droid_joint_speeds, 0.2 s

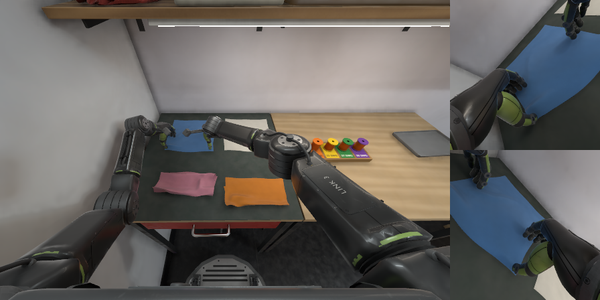R joints 74 -8 -98 37 -127 43 -129, 657 84 848, 6 1 -100, 97 24 6, 64, tips 15 7 124, 21 86 125, 4 86 125, -13 87 122, -27 89 109. L joints 42 13 -1 60 25 -65 -22, 662 281 846, 5 -2 -100, -97 25 -6, 63, tips 15 -8 124, 21 -86 125, 4 -86 125, -13 -87 122, -28 -89 109. Torso joints 448. Base. Head 0 49. Camera 103 2 1414, 66 0 -75, 0 -100 0

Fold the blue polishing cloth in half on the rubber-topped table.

[-0.04, -0.04, -0.01, -0.08, -0.01, -0.04, -0.01, 0.33, 0.000, 0.000, 0.000, 0.000, 0.000, 0.000, 0.000, 0.000, 0.000, 0.000, 0.000, 0.000, 0.000, 0.000, 0.000, 0.01, -0.01, -0.01, -0.08, 0.00, 0.08, -0.02, 0.34, 0.000, 0.000, 0.000, 0.000, 0.000, 0.000, 0.000, 0.000, 0.000, 0.000, 0.000, 0.000, 0.000, 0.000, 0.000, 0.000, 0.000, 0.000, 0.00, 0.00, 0.00]
